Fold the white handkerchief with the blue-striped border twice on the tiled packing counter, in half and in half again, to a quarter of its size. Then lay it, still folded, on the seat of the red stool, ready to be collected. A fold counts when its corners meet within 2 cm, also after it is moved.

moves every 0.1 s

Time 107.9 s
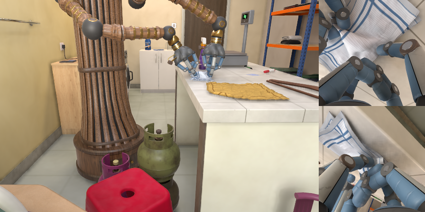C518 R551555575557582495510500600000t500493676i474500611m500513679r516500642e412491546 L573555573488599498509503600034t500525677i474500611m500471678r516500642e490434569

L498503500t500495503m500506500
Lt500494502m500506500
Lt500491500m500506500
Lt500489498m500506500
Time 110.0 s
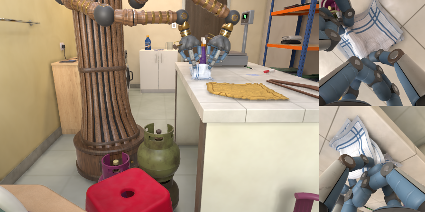C518 R549542574528596499505499600000t500493676i474500610m500513679r516500642e427474551 L572542573462593502505500600001t500506675i474500611m501485680r516500642e503431574

R490467498500491505500e504479495 L492467505500491504500e504479503
R486469498500487502500e497485490 L487468509500488502500
R484474498500485501500e493490489 L483472511500486501500
R485477498501485500500e492492489 L483477512501485500500
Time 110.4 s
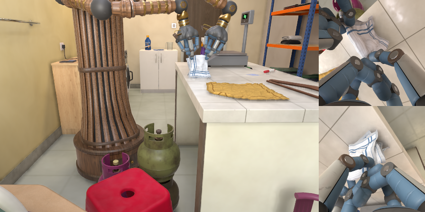C518 R545530573525597503488500599000t500493676i474500610m499513679r516500642e425467546 L567530576460592495488500599001t500505675i474500611m501485680r516500642e501419575

R487480499501486499500 L484481512501485500500
R489485499500488499500 L487485511500488500500
R491489500500490500500 L490489508500491500500
R494493500500494500500 L494493505500495500500
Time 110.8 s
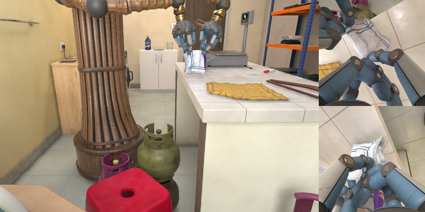C518 R540523573525596509469500595000t500493676i474500610m499513679r516500642e421465542 L562523580463592488468500595001t500505675i474500611m502485680r516500642e495412574

hold
hold
hold
hold
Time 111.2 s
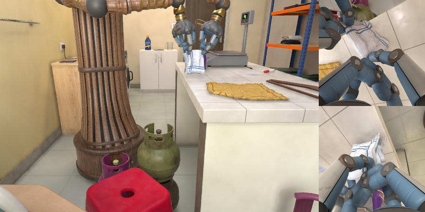C518 R540523573525596509468500595000t500493676i474500610m499513679r516500642e421465541 L562523580463592488468500595001t500505675i474500611m502485680r516500642e495412574

hold
hold
hold
hold
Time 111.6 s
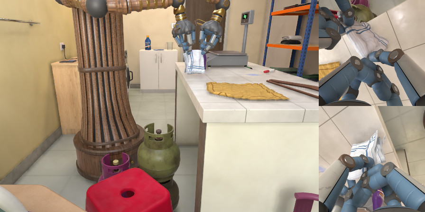C518 R540523573525596509468500595000t500493676i474500610m499513679r516500642e421465541 L562523580463592488468500595001t500505675i474500611m502485680r516500642e495412574

hold
hold
hold
hold
